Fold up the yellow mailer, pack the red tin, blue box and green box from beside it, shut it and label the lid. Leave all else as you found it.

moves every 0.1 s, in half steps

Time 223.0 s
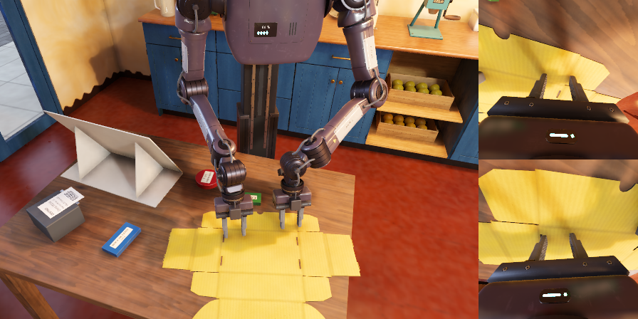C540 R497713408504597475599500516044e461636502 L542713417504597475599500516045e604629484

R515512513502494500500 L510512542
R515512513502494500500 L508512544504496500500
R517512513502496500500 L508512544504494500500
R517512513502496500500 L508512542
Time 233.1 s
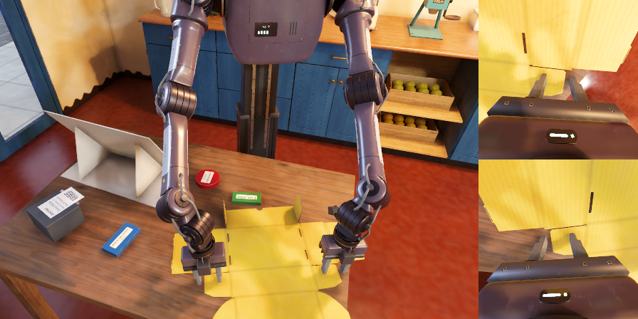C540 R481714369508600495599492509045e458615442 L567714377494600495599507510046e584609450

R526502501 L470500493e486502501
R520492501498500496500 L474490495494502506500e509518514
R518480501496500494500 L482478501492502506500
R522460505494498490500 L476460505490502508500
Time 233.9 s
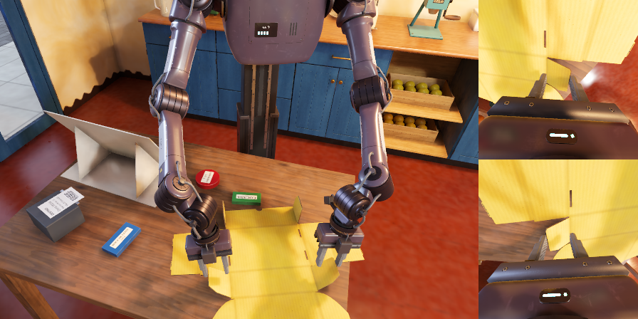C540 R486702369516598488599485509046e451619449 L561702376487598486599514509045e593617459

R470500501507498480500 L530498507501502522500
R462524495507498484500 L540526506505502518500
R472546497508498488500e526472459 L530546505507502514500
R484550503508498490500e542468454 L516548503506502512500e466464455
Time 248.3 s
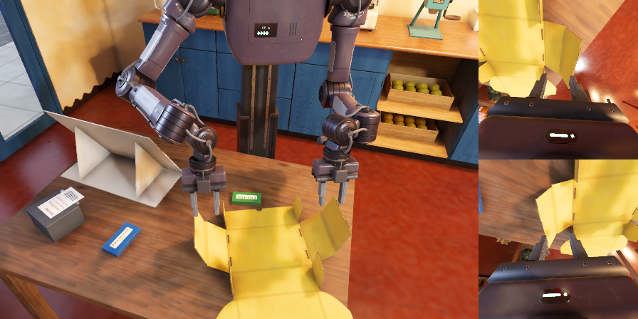C540 R478673394503597474599500511044e425615465 L564673404503597474599500511045e580636495

L502500504
R502498504
L504500504
hold
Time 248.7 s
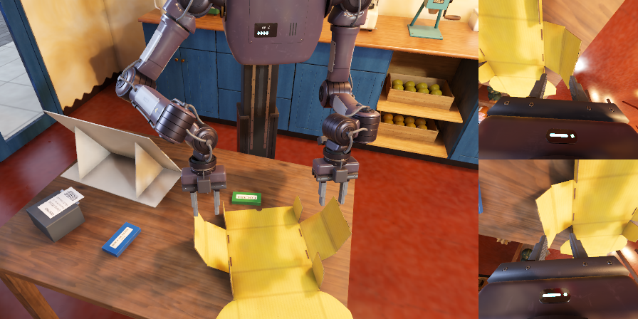C540 R478673394503596474599500511044e425615465 L565673404503597474599500511045e580636495

hold
hold
R544502498502500500540e521498469 L483502539498500500460
R586506497502500500540e544496440 L467504575496500500460e523506569
R602506496500500500540e556496434 L463504589496500500460e535504579
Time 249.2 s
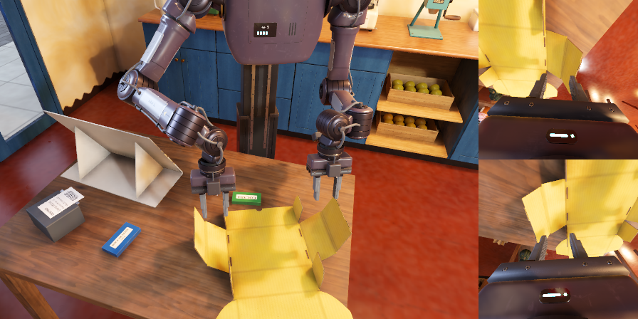C540 R487674393503597475599500511044e429615458 L561673412503596473599500511041e583636503

R602508496500500500540e562496440 L465506589496500500460e548498564
R596518494502500500540e560490442 L465516583
R584534495502500500540e554490454 L467528575498502500500
R558558496500502500540e537502483 L470542563498502500500
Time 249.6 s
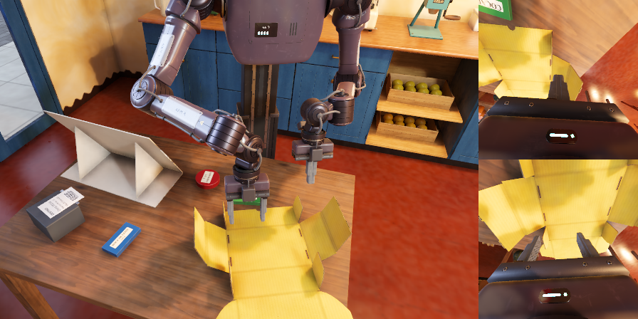C540 R508679392503597476599500511080e442613446 L553677430503596471599500511000e599634513

R532582499500500500530e520512503 L474556555498500500500
R512596504e510516512 L478566553
R506598504e508514512 L482568549
R502598504e514512507 L484566545
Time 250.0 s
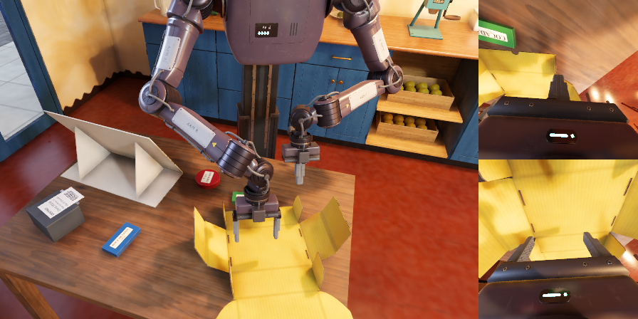C540 R513698391502597476599500511107e446616447 L548690442504595470599500511000e622624498

R502592504 L485564539
R502566504 L493556518498500500500
R500536504 L500546498
R498522504 L501526484
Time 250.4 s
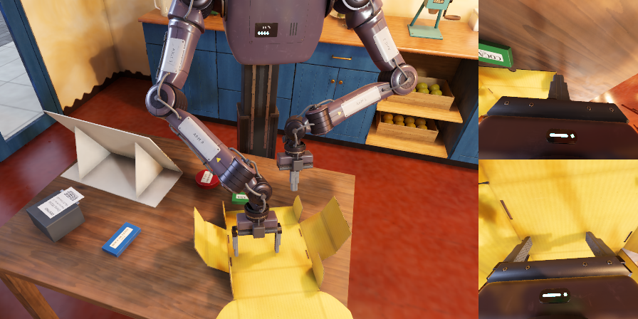C540 R513713391502597476599500511110e450618448 L547702446504595469599499511000e624619488

R498520502 L501504476
R496518502 L503482468502500502500
L502464458504500502500
L506458446508500502500e457536530
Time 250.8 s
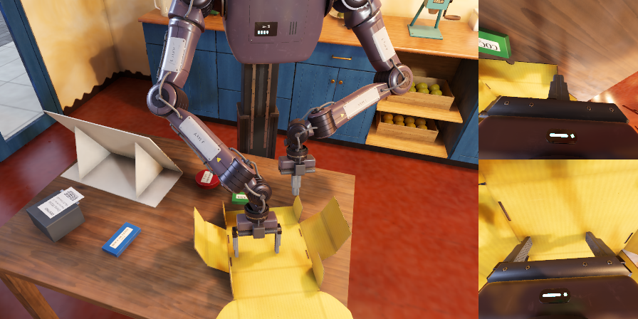C540 R514713391503597475599500511110e450618448 L547699439503595470599500511000e622622491

L508460436512500500500e429548523
L511472426516500499500e406548506
L511484418518500501500e397538478
L511502418518498501500e400524460
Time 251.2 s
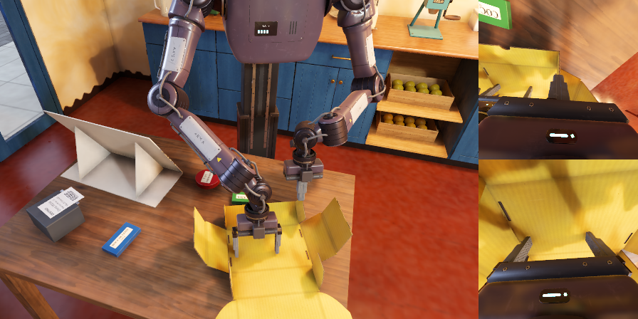C540 R514713391503597475599500511110e451618448 L549692425502598481599500511000e603631492

L509514424518498501500e414512453
L506524440518500501500e438498454
L504530454516502501500e464492457
L503532474e493492474
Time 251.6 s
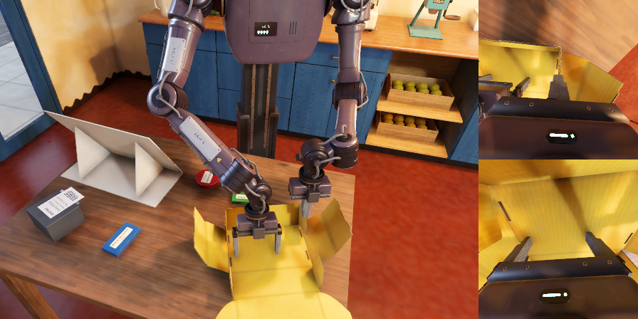C540 R514713391503597476599500511110e451618448 L550694410500600493599501511000e587632483

L504526488e510496492
L507500478494500498500e518496491
L512476456486500497500
L513468423482500497500
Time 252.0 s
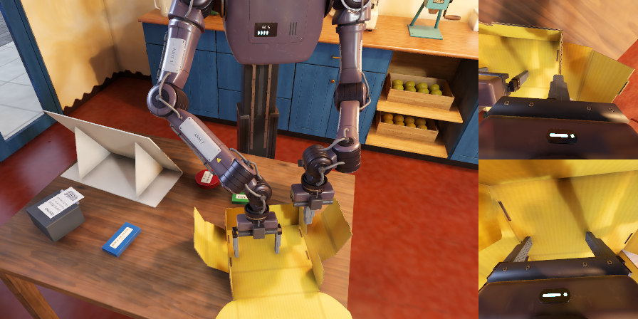C540 R514713391503597476599500511110e451618448 L551693403501599489599500511000e589631479

R496518504 L513476407484500499500
L512488401486500499500
L510494402486500499500
L510496402486500499500
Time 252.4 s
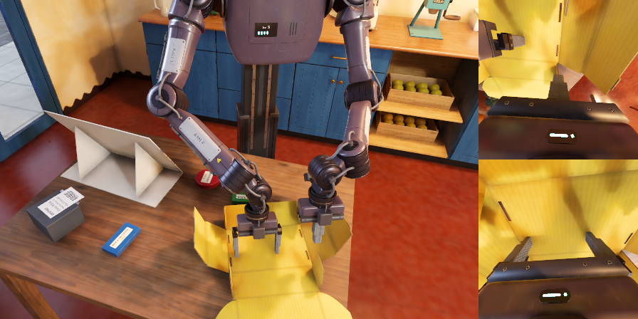C540 R514713391503597476599500511110e450618448 L554690382502598479599500511000e593623467

L510498404488500498500
L509508410488500498500
L507518420488500498500
L506536446
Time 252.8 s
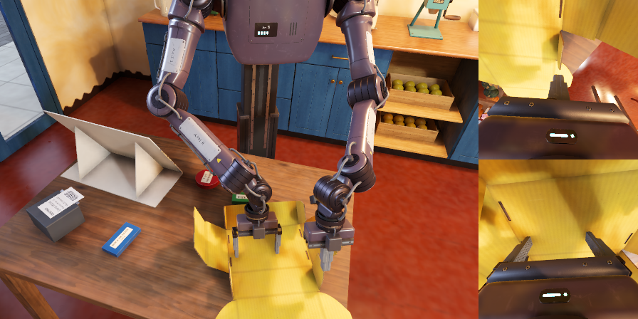C540 R514713391503597476599500511110e450618448 L556692363504596471599500511000e589614455

L503550472496500500500
L502558488
L500554494
L498534506
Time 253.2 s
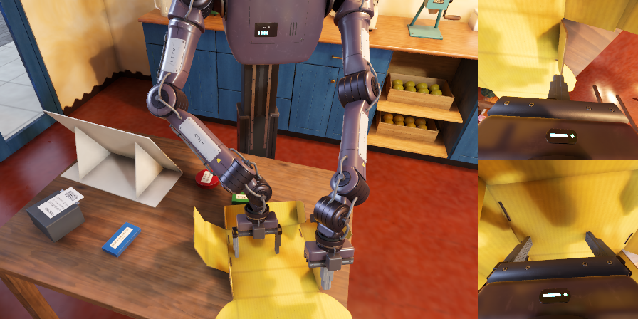C540 R514713391503597476599500511110e450618448 L556703358503595469599500511000e579609449

L497508520e514512509
L499486532e547528526
L497468538e555532534
L496462548
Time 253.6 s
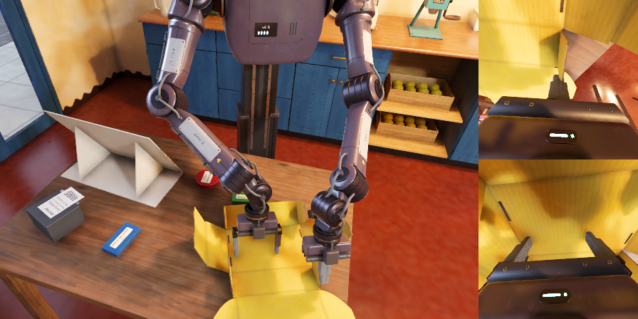C540 R514713391503597476599500511110e450618448 L556702362504595468599500511000e587614454

L492460556
L491466566500500500500
L491476576500500500500
L491490584498500498500
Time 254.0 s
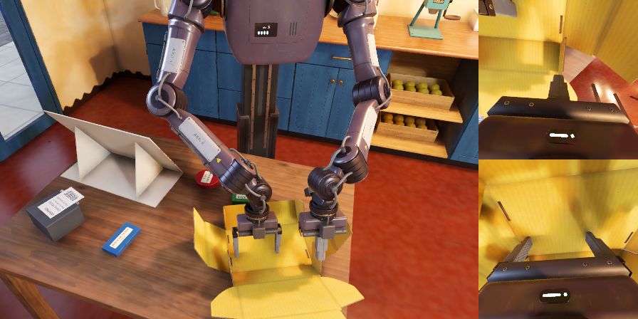C540 R514713391503597476599500512110e450618448 L554692376503594466599500511000e598621465

L489504584496500498500
L489522580496500500500
R496518502500502500500 L491534570498500500500e535506537
L494536554
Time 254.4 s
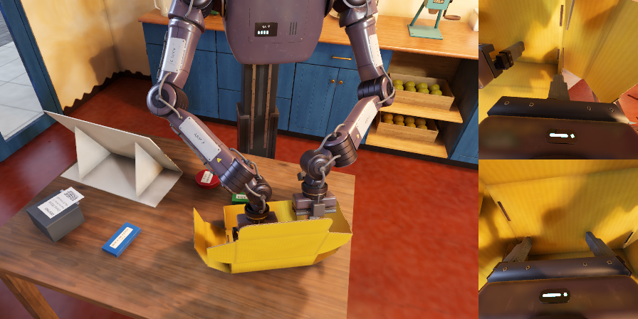C540 R514713391503597476599500512110e450618448 L552695392504593462599500511000e607625476

L495530534500500500500
L499520518
hold
hold
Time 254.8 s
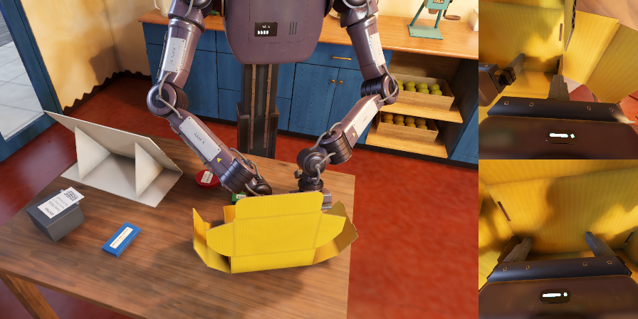C540 R514713391503597475599500512110e451618448 L551697397504592461599501511000e609625478

hold
R496482502502494500460
R496446504502484502460 L502510502
R496416502500480502460e473478485
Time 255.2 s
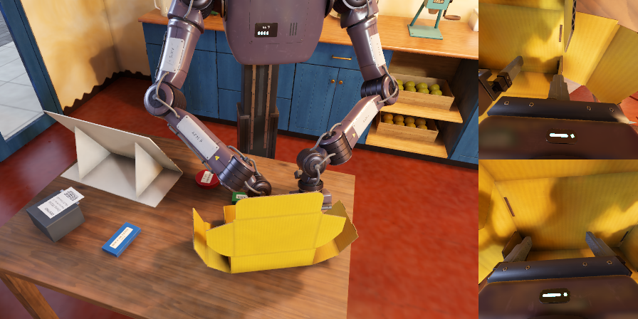C540 R513708391504597477598501518110e448617448 L551698397504592462599500511000e609625479

R494416508502476504500
R490430512504470506460
R489448516504466506463
R487460519504464506500
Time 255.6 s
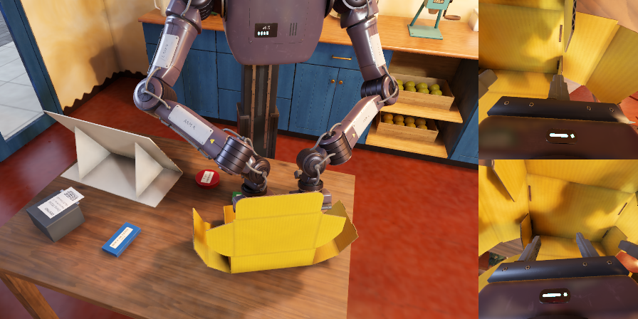C540 R512693394505598479592503538069e443613445 L551697397504592462599500511000e609625479

R485468521504464506500
R485472521504466504500
R485472521504466504500
R485474521504464506500
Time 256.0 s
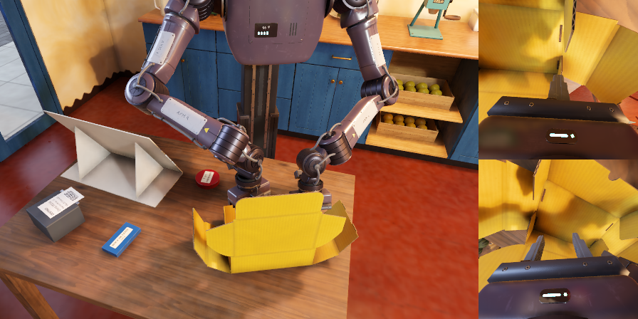C540 R508686398507598484579505562056e438609444 L551697397504592462599500511000e609625479

R485476523504464506500
R483480523504466506500e483474487
R483484525504466506500e481466483
R481490525504464506500e481464485
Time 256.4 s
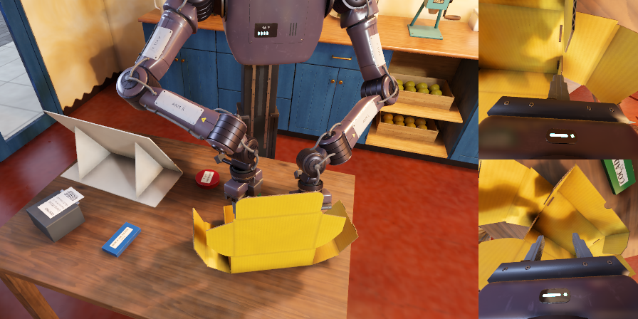C540 R505682402507599488562505579056e434604442 L551697397504592462599500511000e609625479

R479494527504464504500e482466489
R477498527504466504500e482468491
R475502527504466506500e484472493
R475506529504464506500e484482499
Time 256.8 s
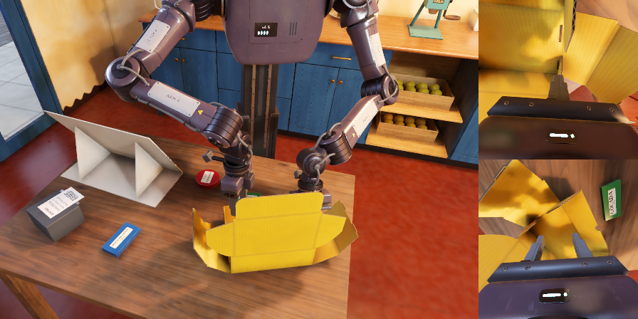C540 R500681408505600493535505594056e430597441 L551697397504592462599500511000e609624479

R473510529504464506500
R473510529504466504500
R473510529504466504500
R473512529504464506500
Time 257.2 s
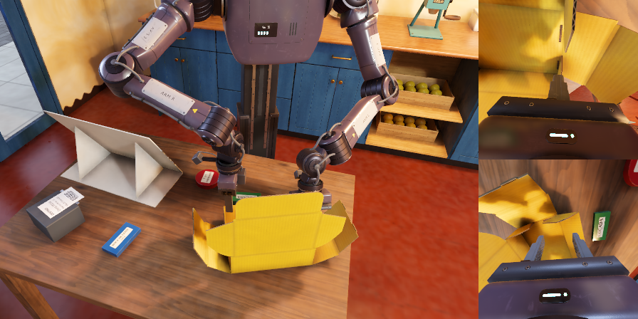C540 R494684415503600497509502600056e425595443 L551697397504592462599500511000e609625479

R475516527504466506500
R483532517502476504500
R490546504502486502500
R497536484
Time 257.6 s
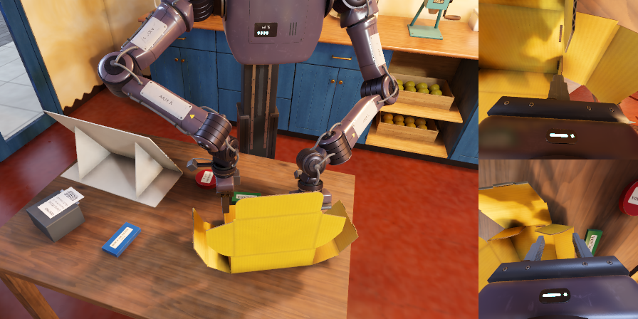C540 R489691418500600500489500599056e425596444 L551697397504592462599500511000e609625479

R505516464500498500500
R510504452
R512498446
R512500444
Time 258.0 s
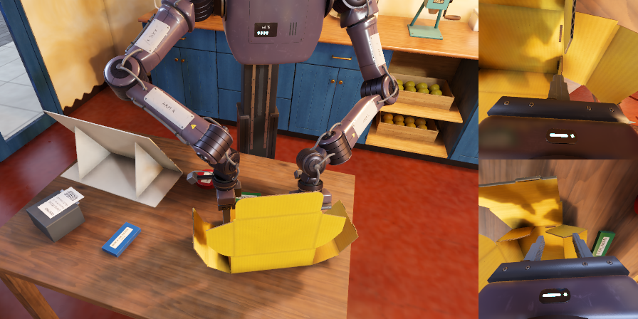C540 R490693410500600501488500599056e430597440 L551697397504592462599500511000e609625479

R512510444
R510522450
R508530460498500500500
R505532478
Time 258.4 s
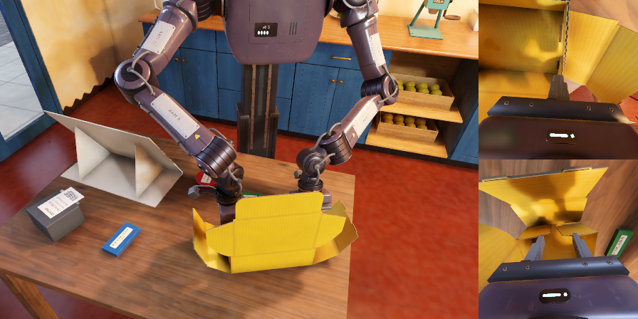C540 R493694397500600501488499599056e437598436 L551697397504592462599500511000e609625479

R504532494
hold
R497524514
hold
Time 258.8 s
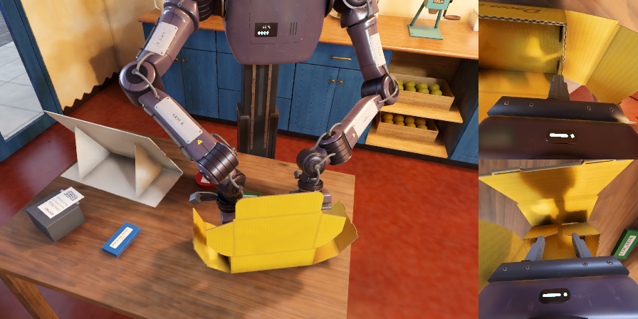C540 R494696394500600500488500599055e439598435 L551697397504592462599500511000e609625479

hold
R500500500500500500500
hold
R500502500
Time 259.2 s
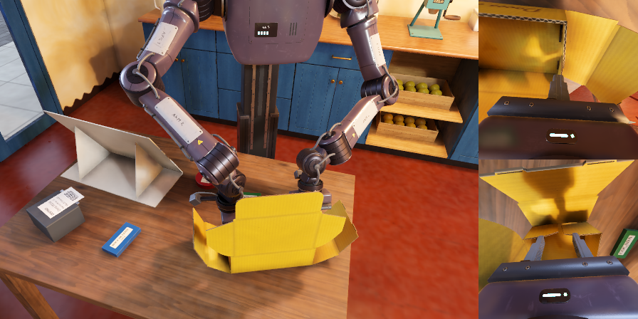C540 R494696393500600501487499599056e440598435 L551697397504592462599500511000e609625479

hold
hold
hold
R500500502500500500500
hold
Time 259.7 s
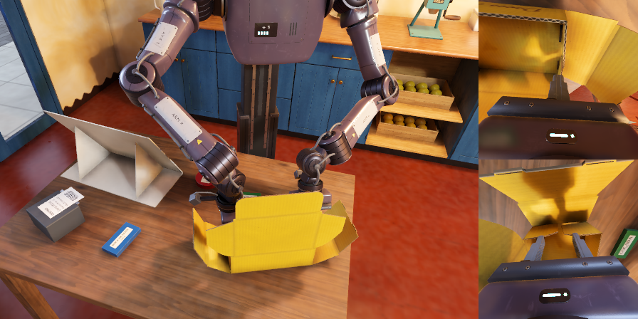C540 R494695393500600501488499599056e440598435 L551697397504592462599500511000e609625479

hold
hold
R500498502500500500500
hold
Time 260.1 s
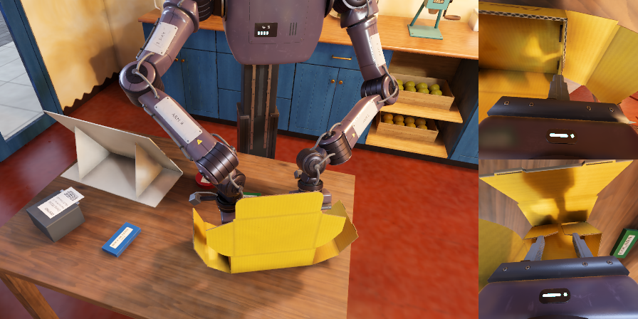C540 R494695394500600501487499599056e440598435 L551697397504592462599500511000e609625479

R502500500
hold
R500502500498500500503 L502510502502500500540
R498510506 L502490508502500500540
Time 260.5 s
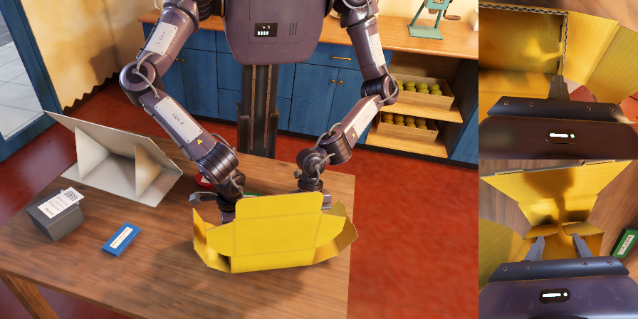C540 R494695393500600501487499599056e440598435 L551697397504592462599500511000e609625479

R497522514498502500500 L503460516500500500540
R497526520 L511432524494500502540
L523422533490498504540
L547434528488498506540
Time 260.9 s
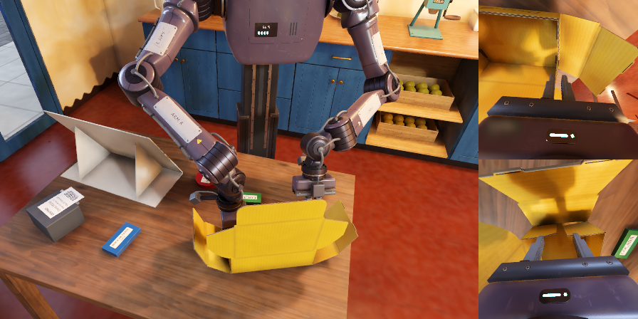C540 R494695393501600499488501599058e439598435 L554685402502591458599503511019e614625486

L577456515490498504500e566474544
L596480504492500504500e569464537
L602498496494500502500e563460534
R495526516500500500500 L602508494494500502500e555458530
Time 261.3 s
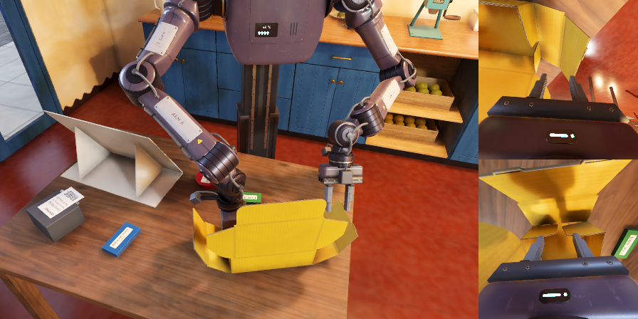C540 R494695394500600500488500599058e439598435 L573680403500588453599506511044e629618495

L602508494e551458528
L594516494496498502500e541462524
L582528493496498504500
L554548496496500504500
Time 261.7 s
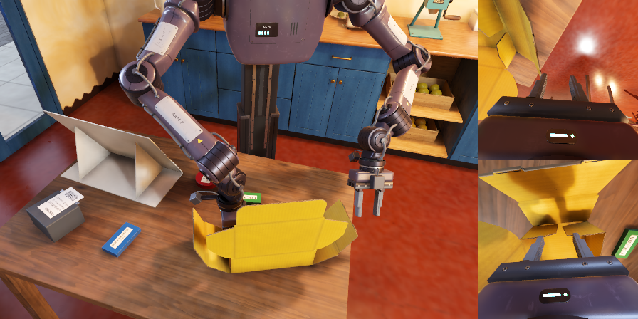C540 R494695393500600499488501599058e439598435 L594684402498587450599509512044e638609501

L518570497498500506500
L492582500498500508500
L478578499498500508500
L456554498498500506500
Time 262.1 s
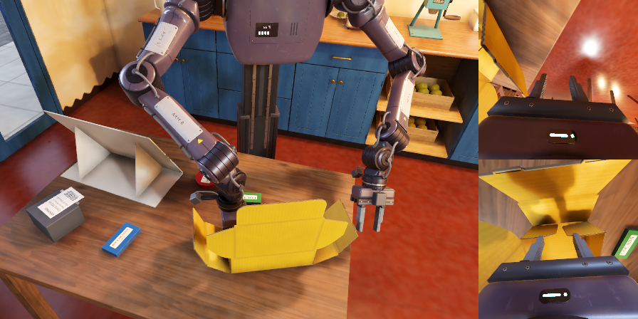C540 R494695393500600499488501599058e439598435 L595701401493586449598515512044e634614501

L430522493
L416492489498500504500
L418472489498500510500e477518483
L418460491499500516500e483512487
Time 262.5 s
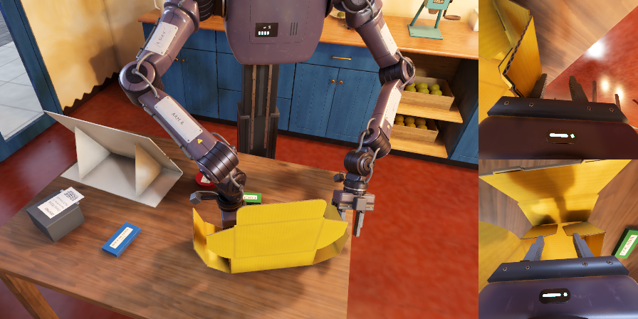C540 R494695394500600499488501599058e439598435 L579701399489585448597520512043e628619498

R495526516 L414456491497500522500e482512491
L412466491497500526500
L410480491497502528500
L416492491497502522500
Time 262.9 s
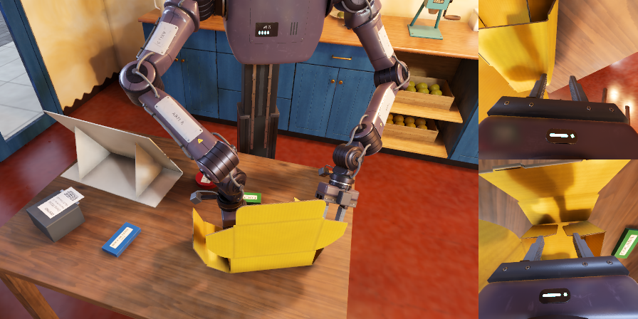C540 R494695394500600499488501599058e439598435 L563693397475581447593536512044e623622497

L428502493
L444504494
L458504498
L476504499
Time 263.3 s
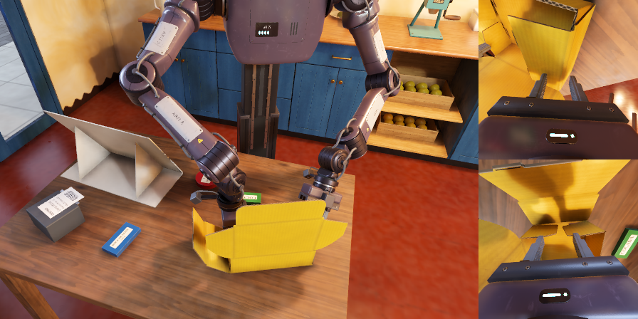C540 R494695394500600499488501599058e439598435 L549693396469578446590542511044e617626495

L490502500
hold
hold
hold
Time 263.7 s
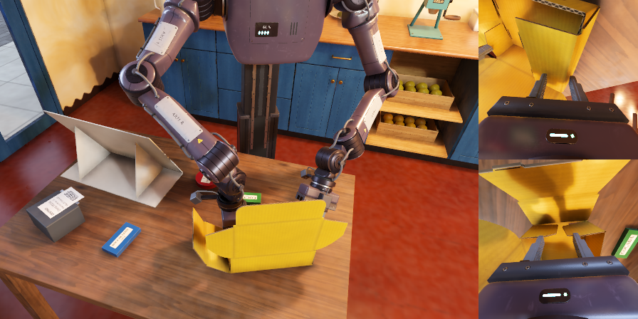C540 R494695394500600499488501599058e439598435 L548694396469578446590542511044e616626495

hold
hold
hold
hold
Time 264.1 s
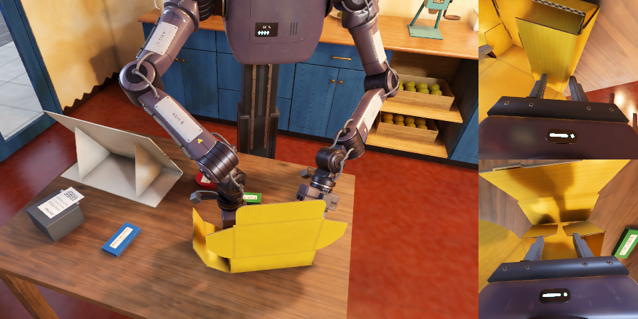C540 R494695394500600499488501599058e439598435 L548694396469578446590542511044e616626495

hold
hold
hold
R493526516502500500490
hold
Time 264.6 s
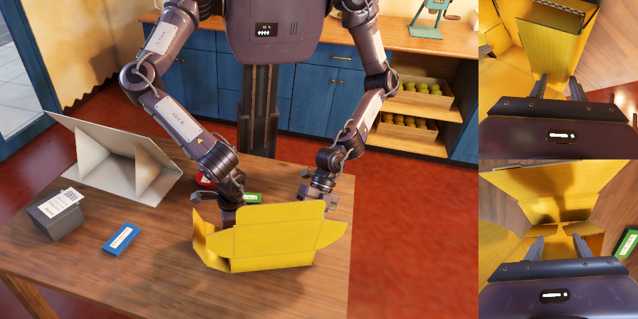C540 R494695394500600499488501599058e439598435 L548694396469578446590542511044e616626495

hold
hold
hold
hold
